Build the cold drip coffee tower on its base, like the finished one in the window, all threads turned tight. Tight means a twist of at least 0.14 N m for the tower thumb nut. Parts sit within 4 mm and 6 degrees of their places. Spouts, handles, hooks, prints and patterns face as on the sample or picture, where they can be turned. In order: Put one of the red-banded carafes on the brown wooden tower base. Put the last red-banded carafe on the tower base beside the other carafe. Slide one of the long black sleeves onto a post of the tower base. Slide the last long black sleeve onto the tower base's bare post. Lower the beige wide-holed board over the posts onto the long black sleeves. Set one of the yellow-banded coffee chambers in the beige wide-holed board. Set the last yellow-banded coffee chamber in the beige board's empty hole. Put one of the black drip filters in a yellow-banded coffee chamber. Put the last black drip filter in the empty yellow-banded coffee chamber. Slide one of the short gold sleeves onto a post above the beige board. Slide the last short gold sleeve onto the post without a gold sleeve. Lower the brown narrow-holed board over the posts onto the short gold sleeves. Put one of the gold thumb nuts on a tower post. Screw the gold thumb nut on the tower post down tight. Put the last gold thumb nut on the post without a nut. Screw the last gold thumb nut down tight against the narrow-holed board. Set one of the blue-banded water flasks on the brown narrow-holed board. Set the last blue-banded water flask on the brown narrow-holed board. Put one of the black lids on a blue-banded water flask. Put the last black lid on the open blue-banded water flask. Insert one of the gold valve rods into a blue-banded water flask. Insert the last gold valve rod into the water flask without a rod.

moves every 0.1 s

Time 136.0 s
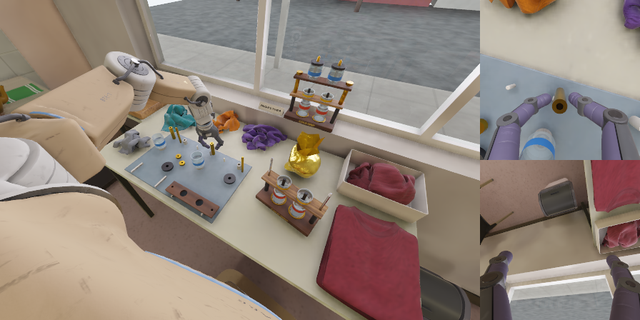C548 R653563254532591526437500578126t500426646i500574647e617493183 L471642398505598520598500479022t500519646i500481647e442543344 E536548

Lt500495500i500505500
Lt500495500i500505500
Lt500495500i500505500
Lt500497499i500505498
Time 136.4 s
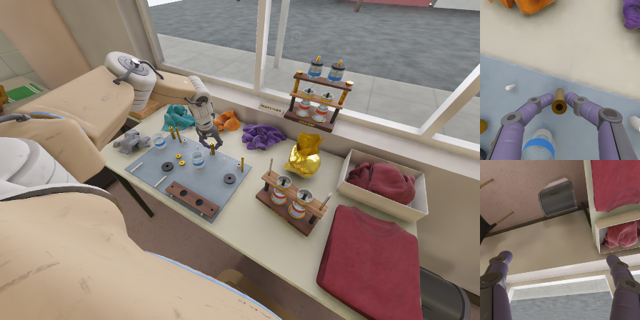C548 R653563254532591526437500578126t500426646i500574647e617493183 L471642398505598520598500479013t500514646i500485647e442543344 E536548

L499499498t500491496i500515494
Lt500485492i500524488
L499498499t500484492i500525487
L499493499t500483492i500526487
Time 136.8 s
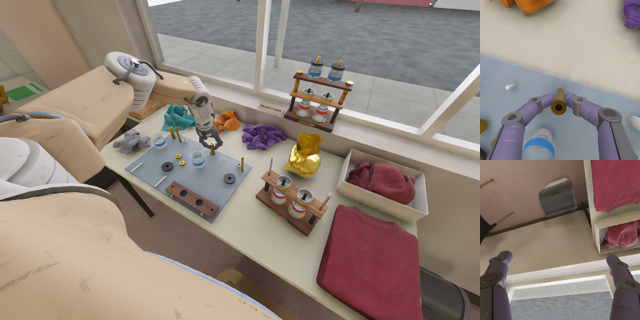C548 R653563254532591526437500578126t500426646i500574647e617493183 L471642398505598520598500479010t500513645i500486646e442543344 E536548

L500487499
L500479499
L501471498
L506463494500501500500
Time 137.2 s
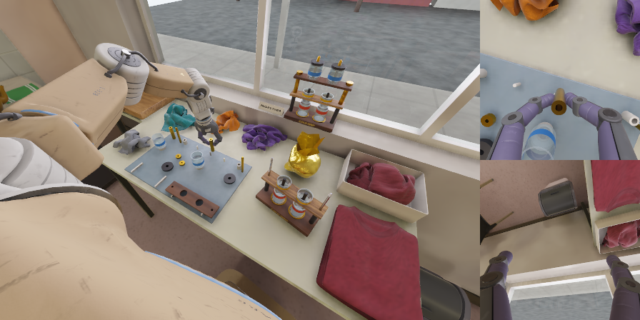C548 R653563254532591526437500578126t500426646i500574647e617493183 L471635398505598521598500479010t500513645i500486646e439538344 E536548

L513458489500502500500
L523459482499504500500
L532463476499507501500
L537467470500508501500
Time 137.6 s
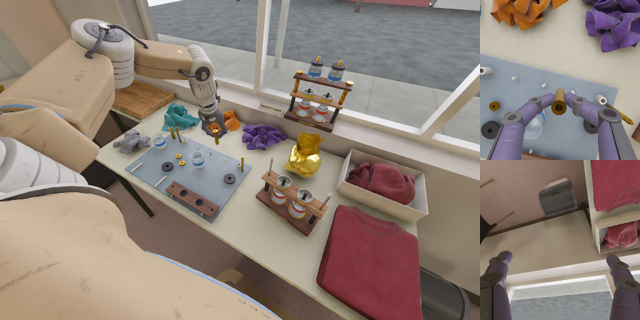C548 R653563254532591526437500578126t500426646i500574647e617493183 L480619391506598520596500473010t500513645i500486646e439529344 E536548

L539470468500508500500
L538472466499508500500
L537473466499508500500
L537472465500509500500
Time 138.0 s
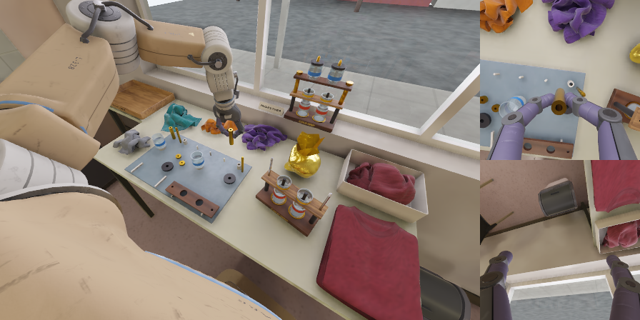C548 R653563254532591526437500578126t500426646i500574647e617493183 L496607378508598520593500462010t500513645i500486646e444522343 E536548

L535473465500508500500
L535472463499508500500e525479493
L533473464499508500500e526475490
L531473464499509500500e525475488
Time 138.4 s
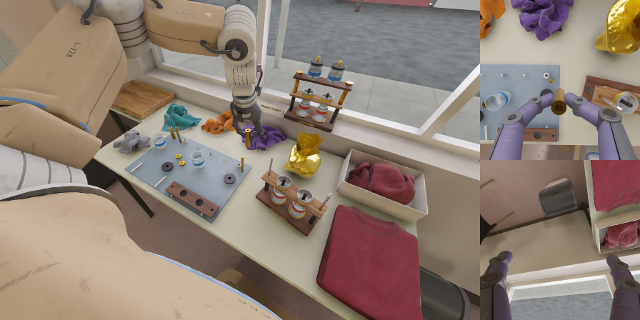C548 R653563254532591526437500578126t500426646i500574647e617493183 L511596363510598519587500451010t500513645i500486646e453513340 E536548

L528475465499508500500
L523479470499506499500
L519482476500505499500e517483488
L512487484500504500500e513485490
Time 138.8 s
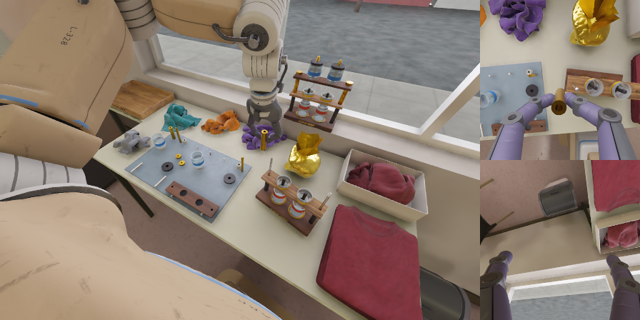C548 R653563254532591526437500578126t500426646i500574647e616493183 L521587351512598517582500443010t500513645i500486646e461505335 E536548

L507491489500503500500e509491493
L503495494
hold
hold
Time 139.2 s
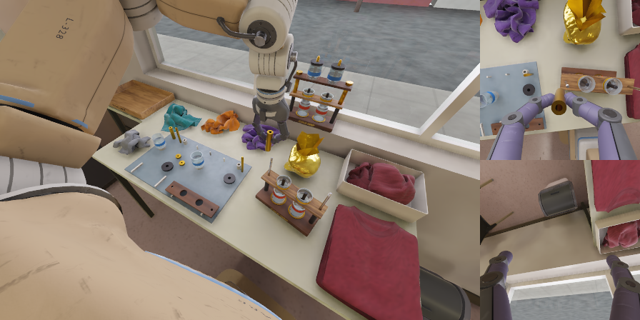C548 R653563254532591526437500578126t500426646i500574647e616493183 L523585348512598517581500441010t500513645i500486646e463502333 E536548

hold
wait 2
L498499500
L497500500
hold
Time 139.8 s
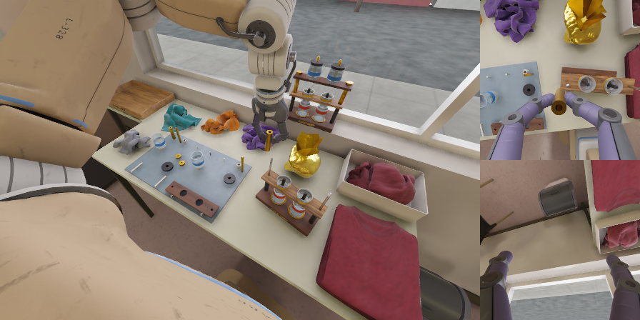C548 R653563254532591526437500578126t500426646i500574647e616493183 L523586348512598517581500441010t500513645i500486646e462503334 E536548

hold
hold
L502501498
L505504497
L507507497500500501500
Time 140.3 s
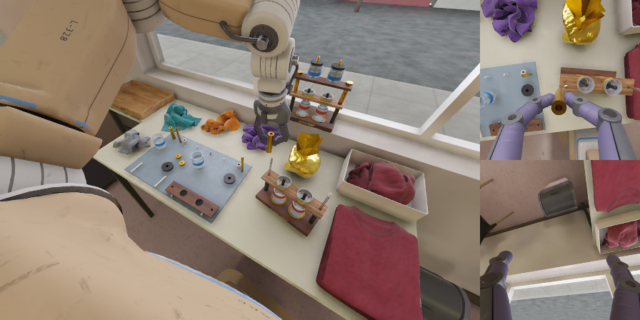C548 R653563254532591526437500578126t500426646i500574647e616493183 L525587348512598517581500441010t500513645i500486646e464503334 E536548

L508509497
L507509497
L504508497501500500500
L501506498
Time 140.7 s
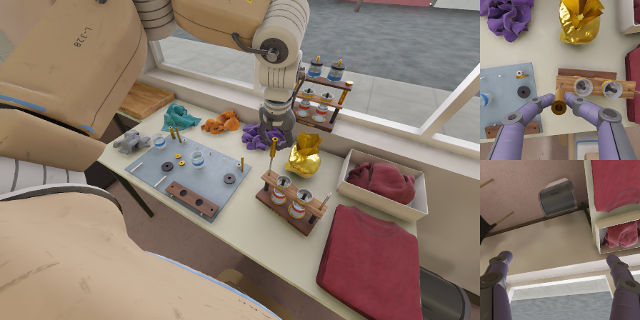C548 R653563254532591526437500578126t500426646i500574647e616493183 L528591346511598517581502441010t500513645i500486646e468505333 E536548

L499504499500500500500
L499502500
L499502500
L499503499
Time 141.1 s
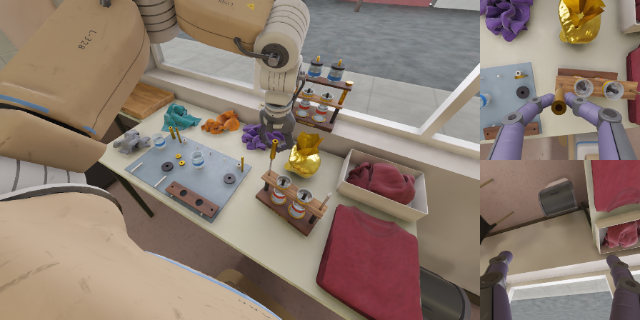C548 R653563254532591526437500578126t500426646i500574647e616493183 L528593347511598517581501441010t500513645i500486646e469506333 E536548

L498503499
hold
hold
hold
L499504500
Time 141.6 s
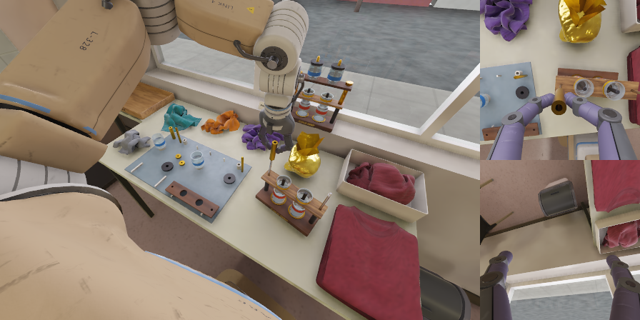C548 R653563254532591526437500578126t500426646i500574647e616493183 L528594347511598517581501441010t500513645i500486646e469507334 E536548

L499509500
L498515500
L498520499
L498525499
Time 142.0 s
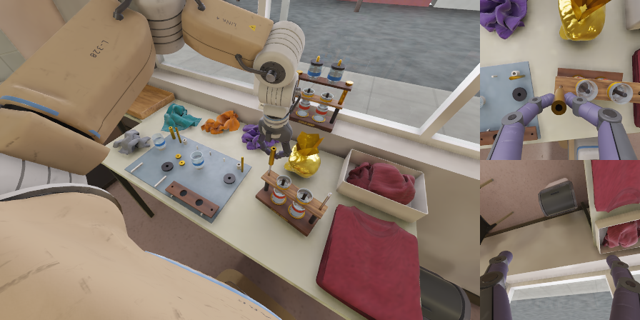C548 R653563254532591526437500578126t500426646i500574647e616493183 L528602346511598517581501441010t500513645i500486646e470511335 E536548

L499528499
L499527500
L498523500
L498516500
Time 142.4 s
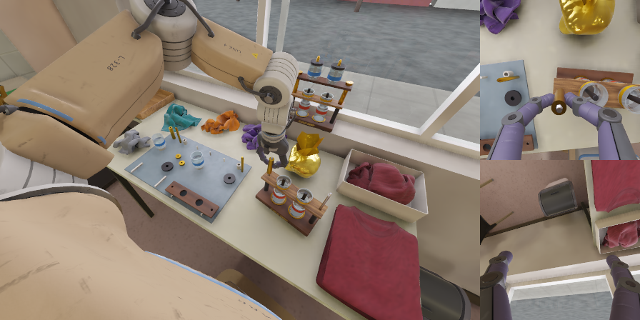C548 R653563254532591526437500578126t500426646i500574647e616493183 L527613347511598517581501441010t500513645i500486646e472518337 E536548

L499511499
L499506499
L499502500
hold
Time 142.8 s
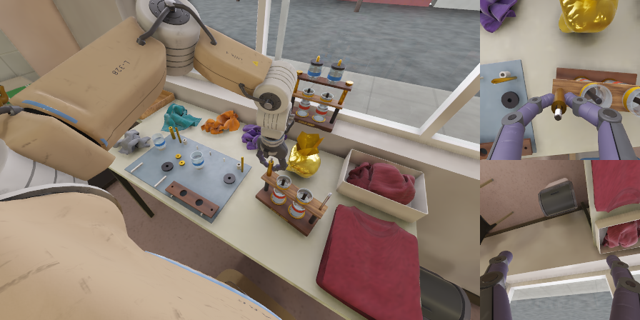C548 R653563254532591526437500578126t500426646i500574647e616493183 L528615347511598517581501441011t500513646i500486646e473520337 E536548

hold
Lt500488495i500520491
Lt500496499i500507498
Lt500501500i500499500
Lt500503500i500497500
Lt500505500i500495500
Lt500508500i500493500
hold
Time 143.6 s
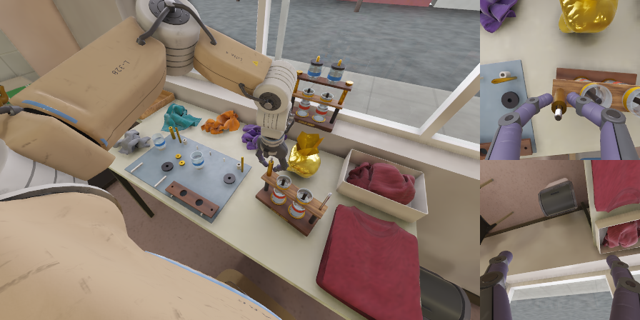C548 R653563254532591526437500578126t500426646i500574647e616493183 L528615347511598517581501441021t500519646i500481647e472520337 E536548

L498499499t500504500i500497500
L498498499t500501500i500499500
L498493500
L499487500
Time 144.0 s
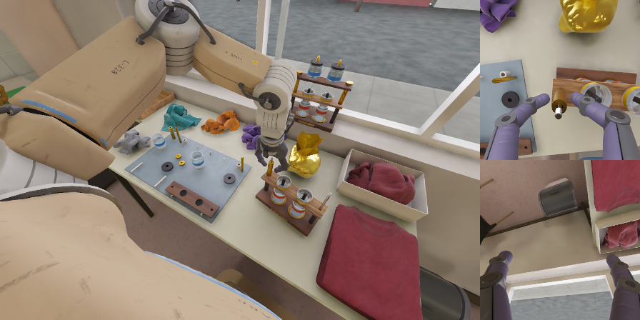C548 R653563254532591526437500578126t500426646i500574647e616493183 L528614347511598517581501441028t500523646i500478647e472520337 E536548

L499477500
L499469499
L499465499
L498466499
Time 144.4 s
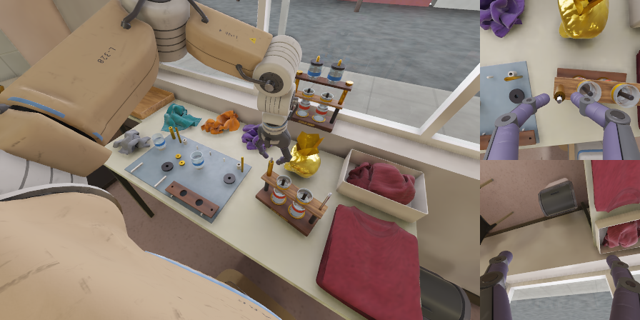C548 R653563254532591526437500578126t500426646i500574647e616493183 L528603347511598517581501441028t500523646i500478647e470513336 E536548

L498474500
L498483500
L499491500
hold
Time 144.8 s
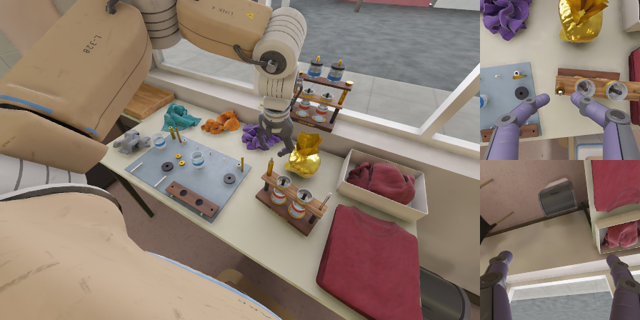C548 R653563254532591526437500578126t500426646i500574647e616493183 L528596347511598517581501441028t500523646i500478647e469509335 E536548

hold
hold
B500502500
B499507500
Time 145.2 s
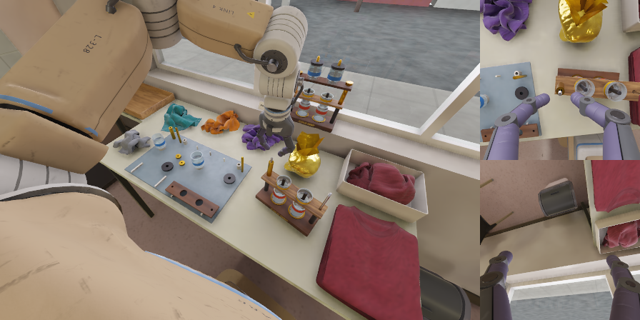C548 R653563254532591526437500578126t500426646i500574647e616493183 L528595347511598517581501441028t500523646i500478647e469509335 E536548

B498514500
B498523500
B497531500
B496538500
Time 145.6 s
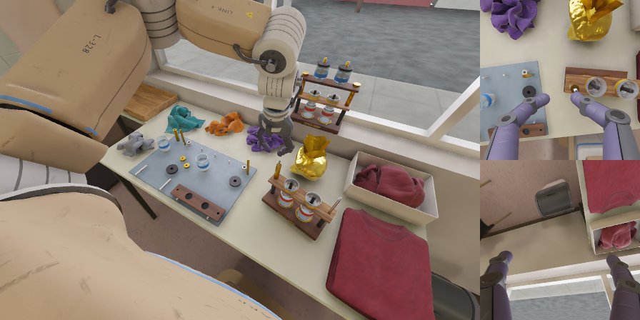C548 R652563254532591526437500578126t500426646i500574647e616493184 L527595347511598517581501441028t500523646i500478647e468509335 E536548

B495545500
B495552500
B494558500
B493563500
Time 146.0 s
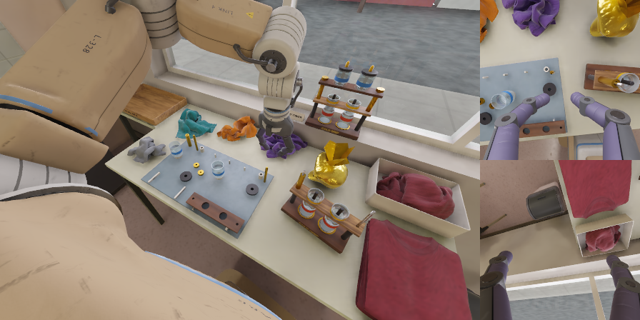C548 R652563254532591526437500578126t500426646i500574647e616493184 L527595347511598517581501441028t500523646i500478647e468509335 E536548

B493566500
B493570500
B493571500
B492574500
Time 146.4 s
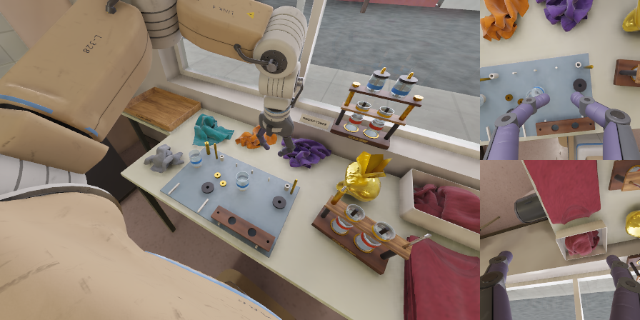C548 R653563254532591526437500578126t500426646i500574647e616493183 L528595347511598517581501441028t500523646i500478647e469509335 E536548

B492575500
B492573500
B492573500
B492572500
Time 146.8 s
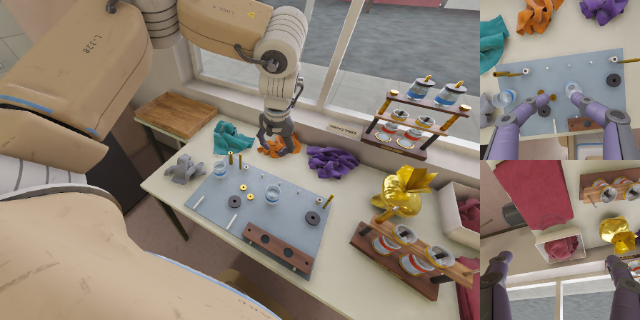C548 R653563254532591526437500578126t500426646i500574647e616493183 L528595347511598517581501441028t500523646i500478647e469509334 E536548

B493567500
B493562500
B494558500
B494554500
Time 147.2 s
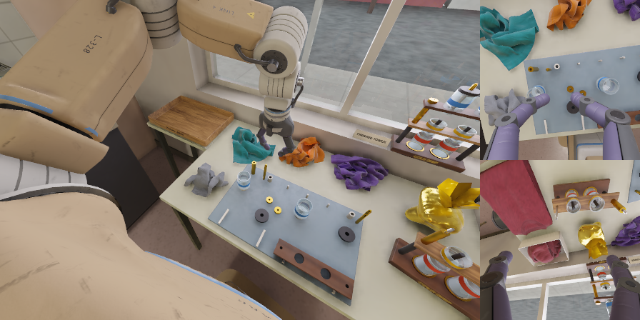C548 R653563254532591526437500578126t500426646i500574647e616493183 L528595347511598517581501441028t500523646i500478647e469509334 E536548

B495547500
B496539500
B497533500
B497525500
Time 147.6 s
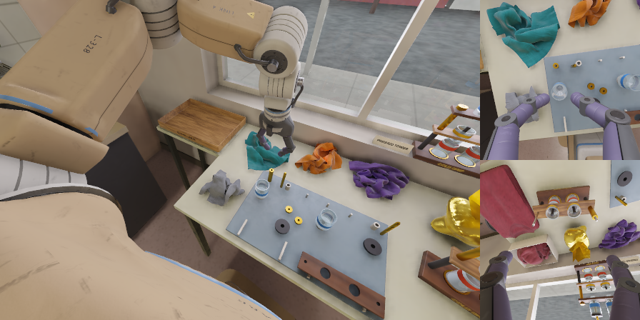C548 R653562254532591526437500578126t500426646i500574647e617493183 L528596347511598517581501441028t500523646i500478647e470509334 E536548

B498517500
B499508500
hold
hold
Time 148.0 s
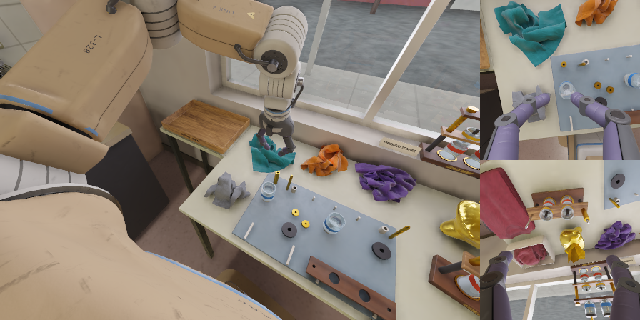C548 R653563254532591526437500578126t500426646i500574647e617493183 L528596347511598517581501441028t500523646i500478647e469509334 E536548

hold
hold
hold
L500504501500502500500t500502500i500497500
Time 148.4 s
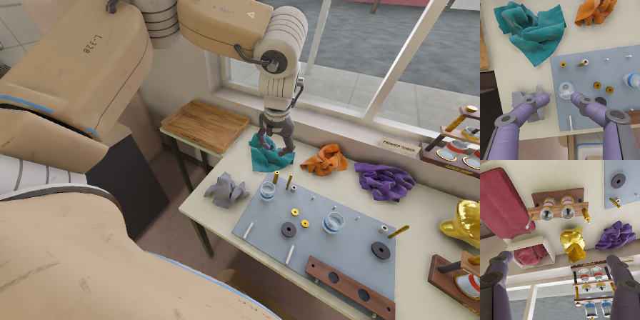C548 R653563254532591526437500578126t500426646i500574647e616493183 L528595347511598517581501441028t500523646i500478647e469509334 E536548

L502510503500504500500
L504519506500507499500
L506527508500510499500
L508537511500513499500
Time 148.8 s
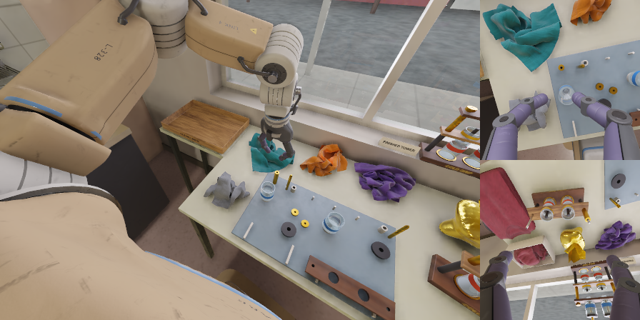C548 R653563254532591526437500578126t500426646i500574647e616493183 L530603349513598516575501434033t500525646i500475647e471514336 E536548

L510541512500515499500
L510541512500515499500
L509539512500514499500
L508533510500512499500
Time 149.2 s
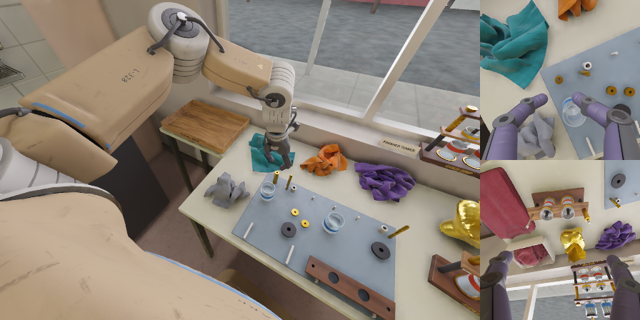C548 R653563254532591526437500578126t500426646i500574647e616493183 L535621354516598512559500420033t500525646i500475647e476525337 E536548

L506525508501509499500
L504518505501507499500
L502511503500505499500
L500505501500502499500
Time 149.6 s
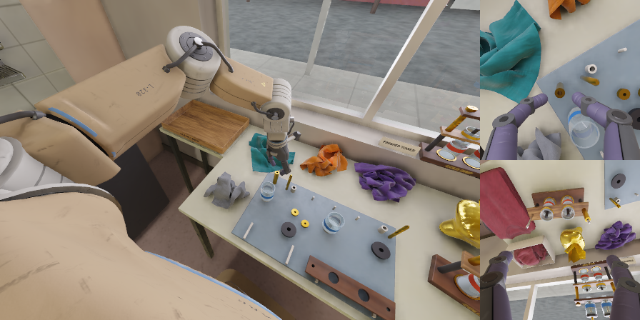C548 R653563254532591526437500578126t500426646i500574647e616493183 L537629356518598510550500414033t500525646i500475647e479532336 E536548

hold
hold
hold
L499505500
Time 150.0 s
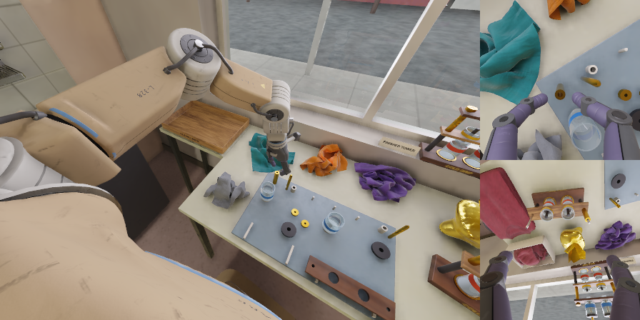C548 R653563254532591526437500578126t500426646i500574647e616493183 L537630357518598510550500413033t500525646i500475647e478532336 E536548

L499513500
L499520499
L499523499t500495500i500505500
L499520499
